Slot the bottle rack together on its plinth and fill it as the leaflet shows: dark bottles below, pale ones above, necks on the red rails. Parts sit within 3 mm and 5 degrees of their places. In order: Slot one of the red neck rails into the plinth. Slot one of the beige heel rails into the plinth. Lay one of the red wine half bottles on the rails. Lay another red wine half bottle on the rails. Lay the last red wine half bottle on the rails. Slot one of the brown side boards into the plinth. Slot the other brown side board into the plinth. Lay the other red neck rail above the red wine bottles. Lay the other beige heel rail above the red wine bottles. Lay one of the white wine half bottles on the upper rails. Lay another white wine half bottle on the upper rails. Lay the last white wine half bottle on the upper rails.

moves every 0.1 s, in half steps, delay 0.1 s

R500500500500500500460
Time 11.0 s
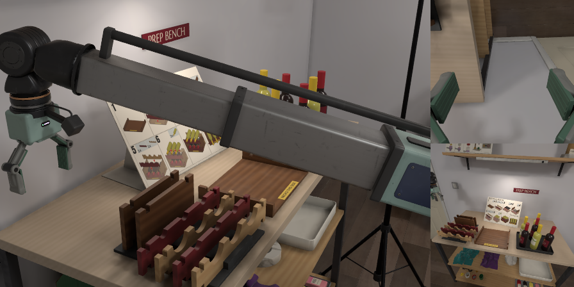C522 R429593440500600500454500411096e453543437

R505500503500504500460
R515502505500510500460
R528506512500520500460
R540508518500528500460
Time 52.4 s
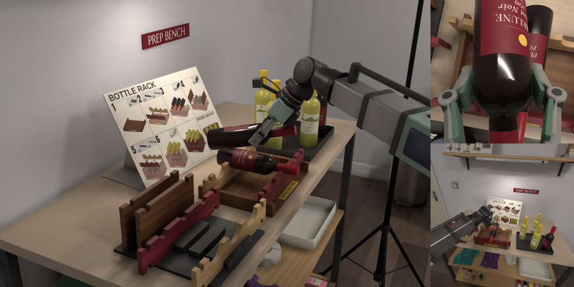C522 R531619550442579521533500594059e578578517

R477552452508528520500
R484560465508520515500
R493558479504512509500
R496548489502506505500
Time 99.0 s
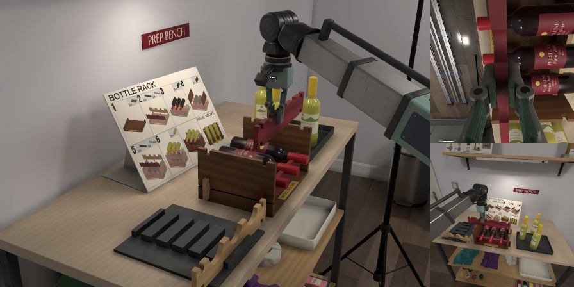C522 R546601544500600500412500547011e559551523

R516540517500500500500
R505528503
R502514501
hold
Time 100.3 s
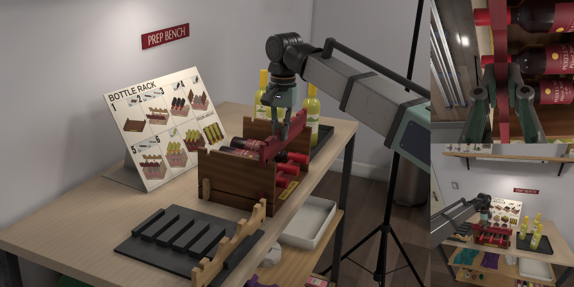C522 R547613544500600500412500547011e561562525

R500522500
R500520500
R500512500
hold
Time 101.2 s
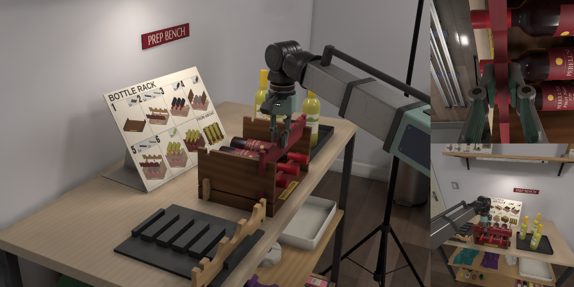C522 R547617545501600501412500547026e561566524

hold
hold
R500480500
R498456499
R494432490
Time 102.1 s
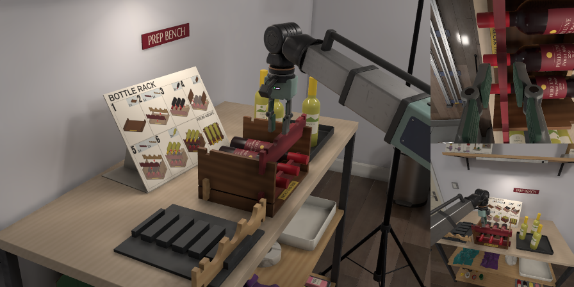C522 R544604538501600501412500547026e557554517

R440506384
R441518383497502501500
R441524383
R442530383
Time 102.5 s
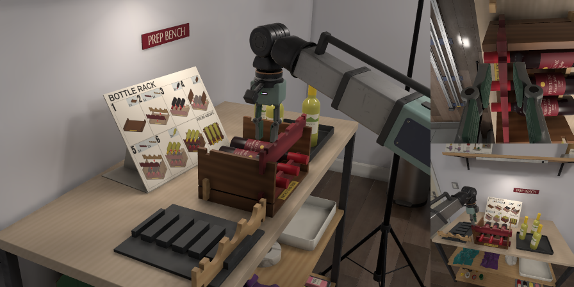C522 R533605518501600501412500547026e549556499

R445534383
R447538383
R447540383
R446542385
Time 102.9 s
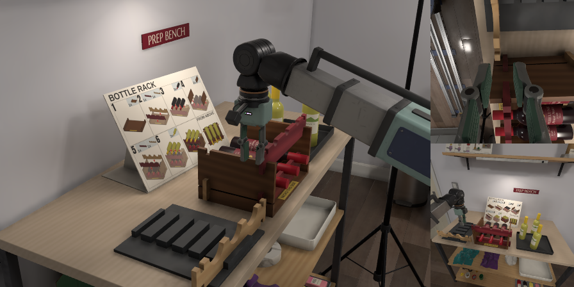C522 R524611498501600501412500548026e542561481

R447544388
R450548392499502502500
R454554401
R463558418
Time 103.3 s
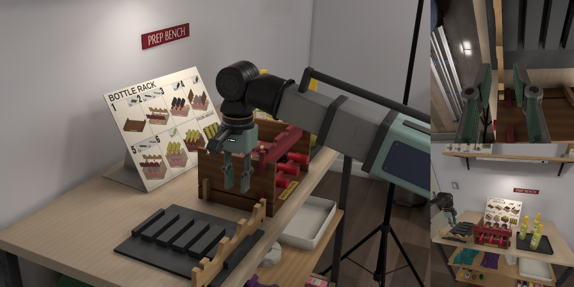C522 R514619478500600501412500548026e535569465

R471560438497500501500
R483556462
R492548480
R497532492
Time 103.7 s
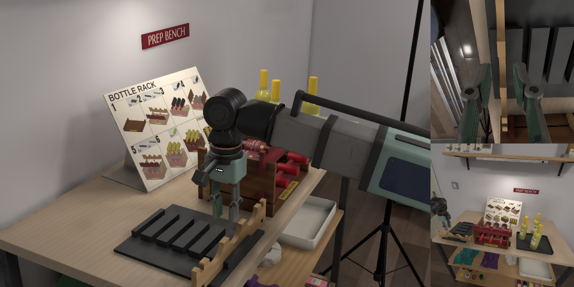C522 R510630468500600500412500548026e532577458

hold
hold
hold
hold
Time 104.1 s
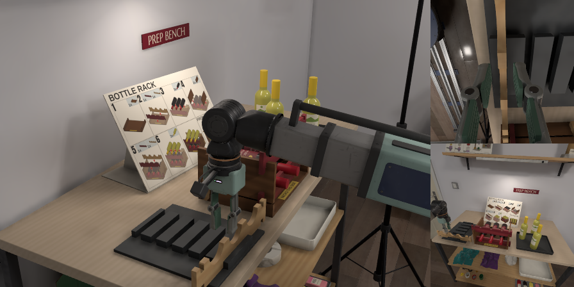C522 R509632467500600500412500548026e532579458

R502520501
R502542501
R502560501
R500562500
R500550500
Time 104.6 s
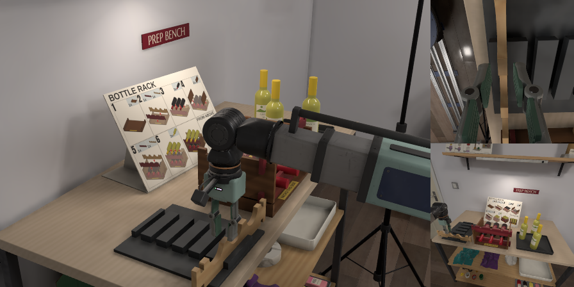C522 R510641467500600500412500548026e533586458

R500536500502500501500
R500520500
hold
hold
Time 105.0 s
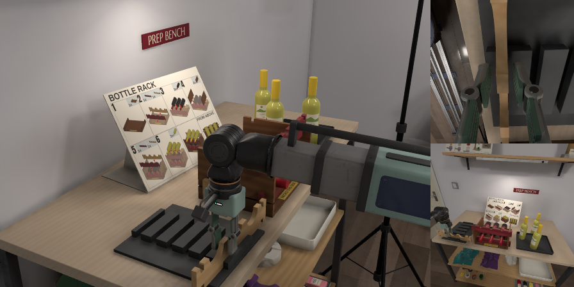C522 R510645467500600500412500548026e533590457

R500500500500500500475
hold
hold
hold
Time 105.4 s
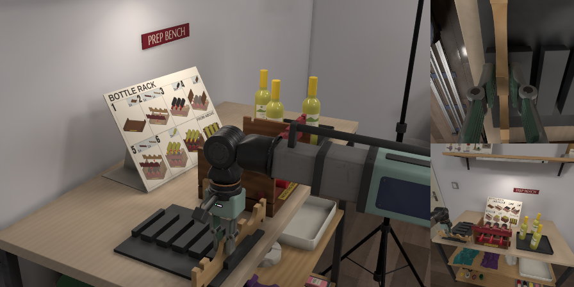C522 R510645467500600500412500548012e533590457

hold
hold
R500484500
R500464500
R503436499500502500500
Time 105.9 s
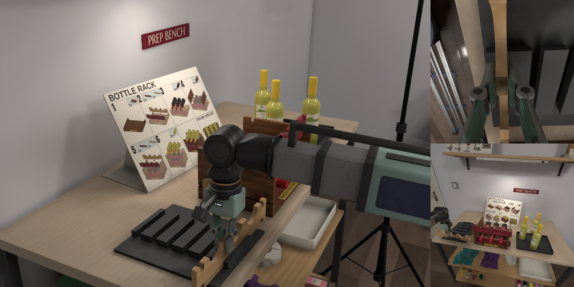C522 R510642467500600500412500548012e533588457

R507416499
R521400504501508498500
R536390509504512497500
R545388527504516497500
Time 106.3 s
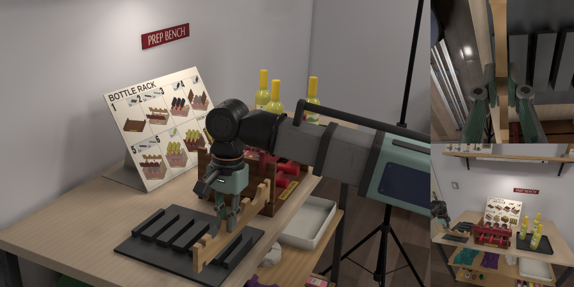C522 R513627468500600501414500552012e535574458

R546392546504514496500
R538400571504510496500
R528410586506506496500
R519420599506502496500
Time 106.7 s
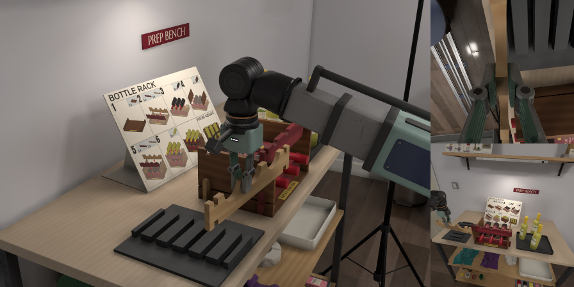C522 R520609478502600503418500557012e540559465

R510430608
R503442618504498497500
R497454622
R492468626501496498500
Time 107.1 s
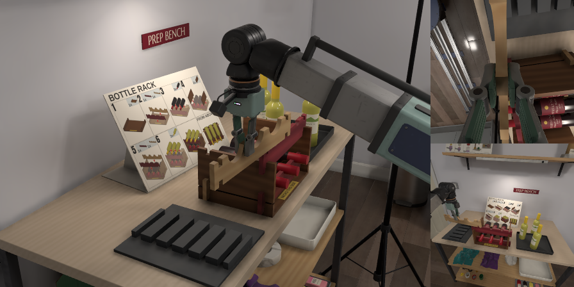C522 R521598498503600505418500557012e538550482

R487478628500494500500
R484486629499492502500
R483492631499492502500
R483496631497494501500
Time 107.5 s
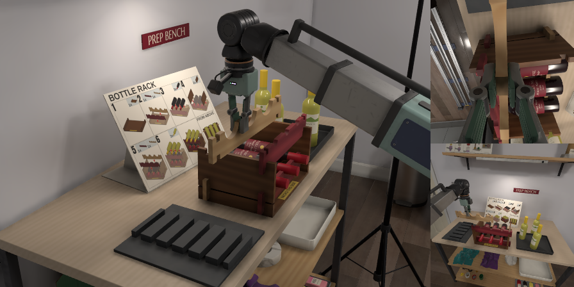C522 R518595524502600504415500553012e535546503

R483498631497494501500
R482500630496494503500
R481504627498492504500
R481510622498492504500
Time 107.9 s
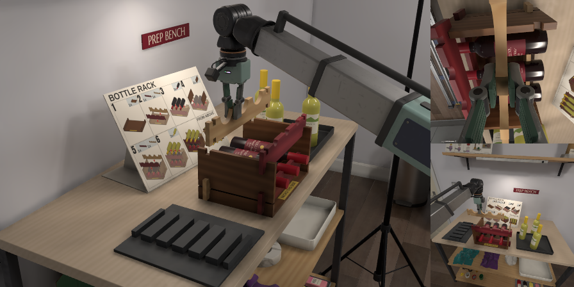C522 R514595546501600501413500550012e531545526

R484518615499494502500
R486530594499494502500
R491540572
R494544542
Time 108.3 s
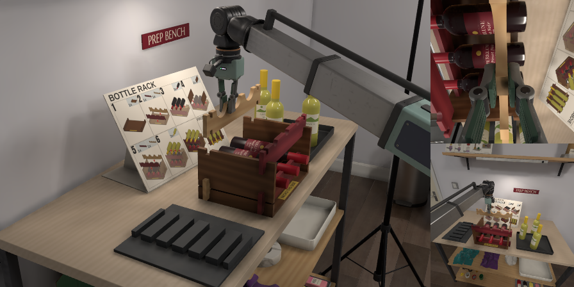C522 R512600561500600500412500547012e528549543

R497540519500500500500
R500528504
hold
hold
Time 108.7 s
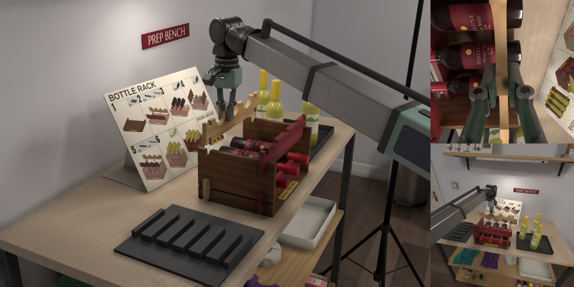C522 R512605564500600500412500547012e528554545

hold
hold
R498516499
R499534497501498498500
R498544499
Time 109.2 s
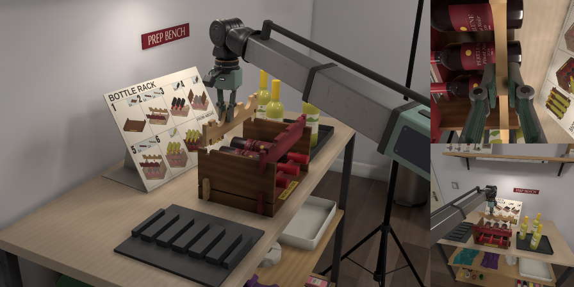C522 R512609563500600500411500546012e528556545

R498540499
R500532500
R500528500
R500524500
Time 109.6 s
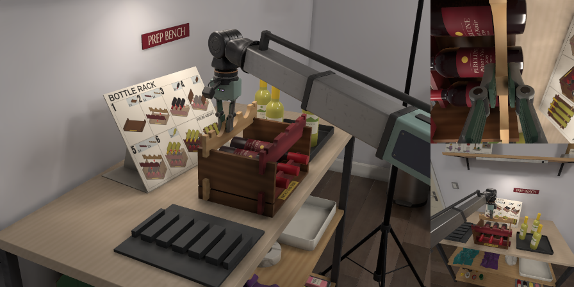C522 R512614563501600501411500546012e527562545

R500520500
R500514500
hold
hold
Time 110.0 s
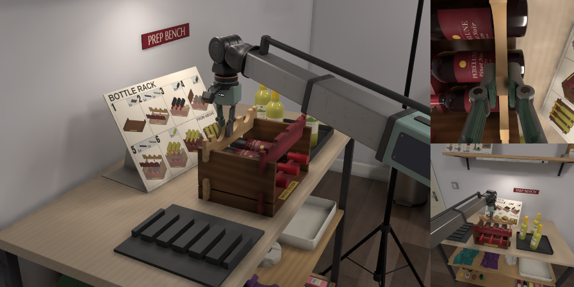C522 R512616563500600500411500546012e528564545

R502502501503500499513
R502504501
hold
hold
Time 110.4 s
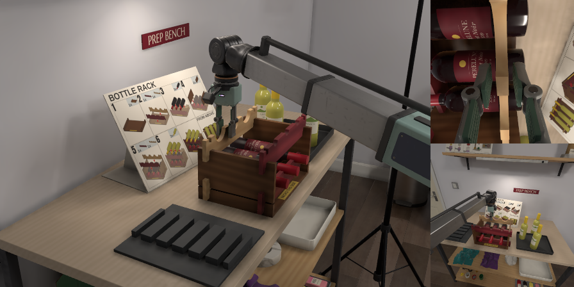C522 R512617563500600501411500546025e528565544

hold
hold
R500480500
R500456500
R502428505
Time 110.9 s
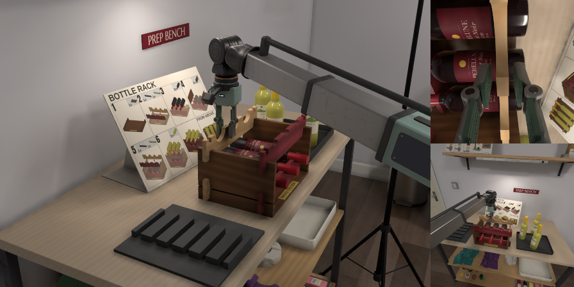C522 R512615563500600501411500546025e528562544

R508414515504504497500
R524416541513512493500
R542428568520522488540
R551446589524528483540
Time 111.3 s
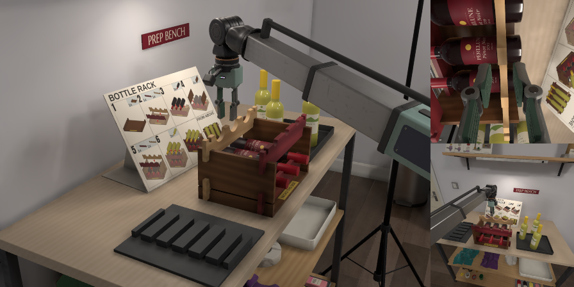C522 R514601568503600505413500550025e529549547

R556462598525530481540
R559472600526530480540
R559476600527530478528
R559478600525530477500
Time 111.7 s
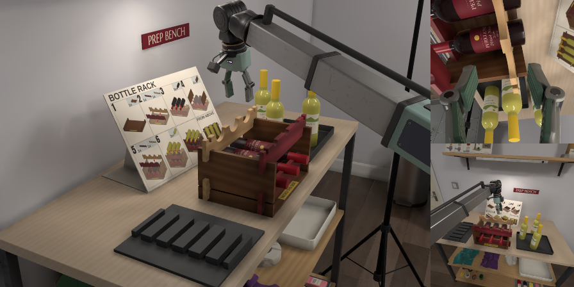C522 R524594585516597518424500565071e530546556

R559480600526530475500
R560480598524530474500
R559482597522530473500
R559484597521530472500
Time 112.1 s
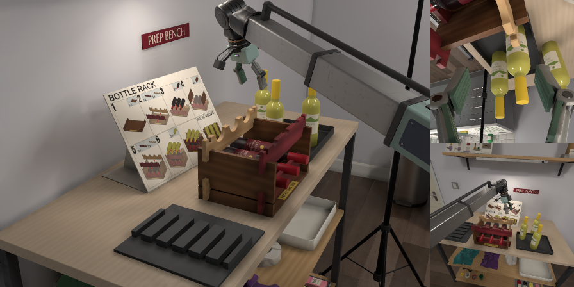C522 R536590604537589528439500579073e529546568

R560488598519530471500
R559492595517528471500
R556498589516526472500
R549516576512522477500
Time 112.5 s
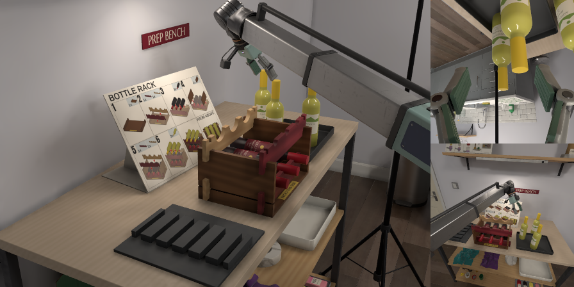C522 R546589621556578529454500589073e528550584

R541532561509518482500
R526542538506512488500
R515542519
R506530505
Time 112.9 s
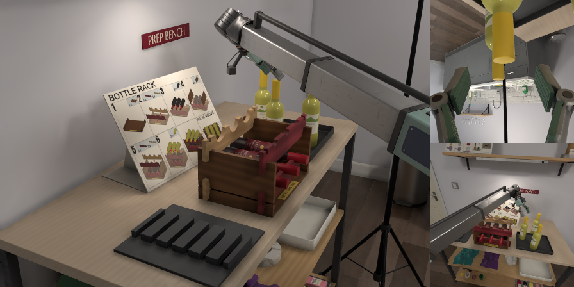C522 R551594629565571527461500592073e528559593

hold
hold
hold
R502522501
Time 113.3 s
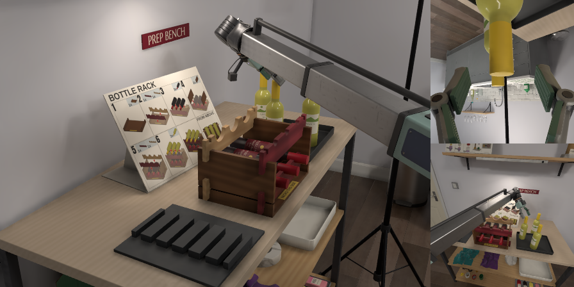C522 R552597629565571527462500592073e528560593

R502546501
R504576500
R505592503
R508598502
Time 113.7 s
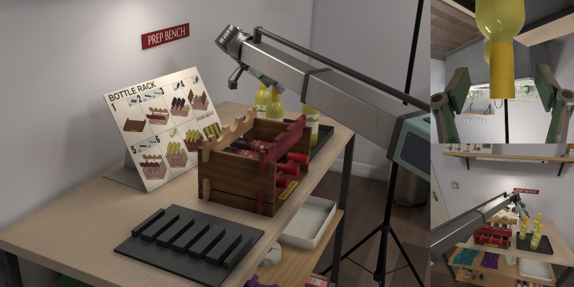C522 R553607629565571527462500592073e529570593

R510598503
R507586504
R505572503
R504552502
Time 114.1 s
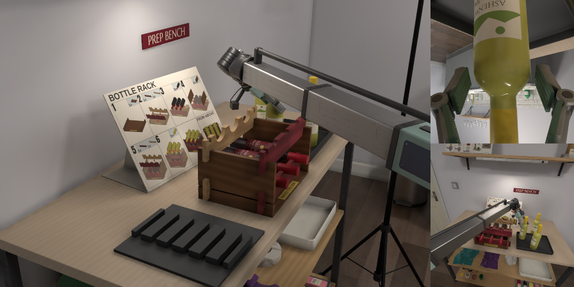C522 R554624630565571527462500592073e530584593

R504536500
R502520501
R500508500
hold
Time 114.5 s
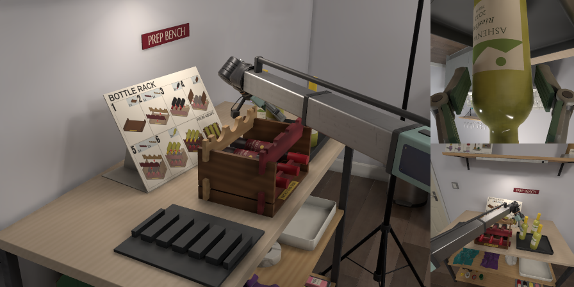C522 R554628630565571527462500592073e531589594

R500500500498500499460
R500500500498500499460
R500500500500500500460
R500500500500500500460
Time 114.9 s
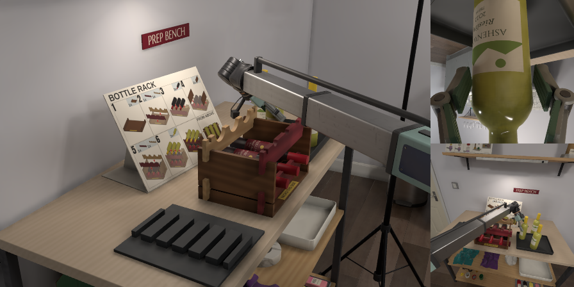C522 R554628630565571527462501592059e530589594

R500500500500500500490
R500500500500500500490
R500500500500500500490
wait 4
R500482500
R500462500
R501428498
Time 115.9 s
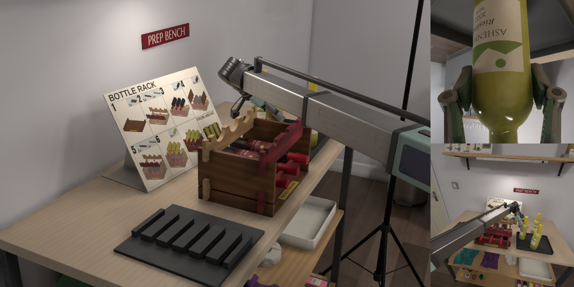C522 R554627630565571527462501592059e530587594

R499406497500504504500
R492400494496510516500
R486408488491516527500
R481426484490520533500
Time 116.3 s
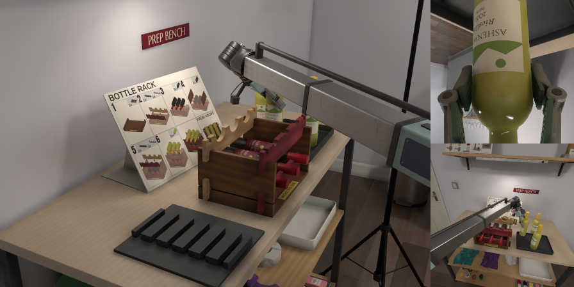C522 R553611629560577522466500594059e532570596

R481442484488522537500
R480458486490524538500
R480464486491524540500
R480466483494524539500
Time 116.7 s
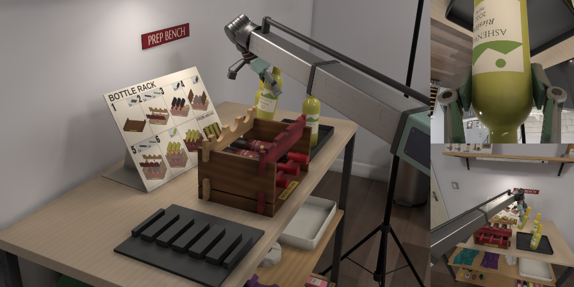C522 R550603627543590509480500598059e537556600

R480466481494524539500
R481468479495524540500
R483470480497524541500
R484472474499522542500
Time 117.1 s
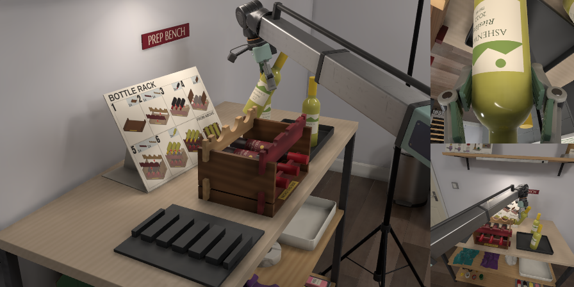C522 R546598624521598501494500600059e546547601

R487474469499522542500
R489476459502522541500
R491480451502522541500
R496486442503522542500
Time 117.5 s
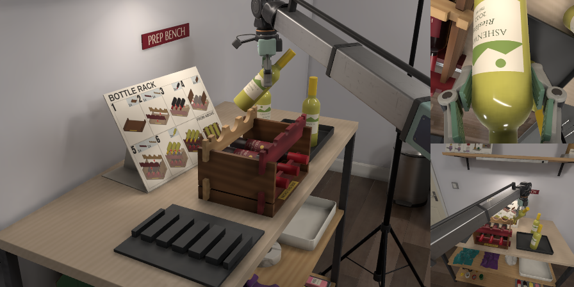C522 R544595618499600500506500600059e557544595

R500488437505522543500
R502490434508522542500
R501492431509522540500
R500494428509522540500
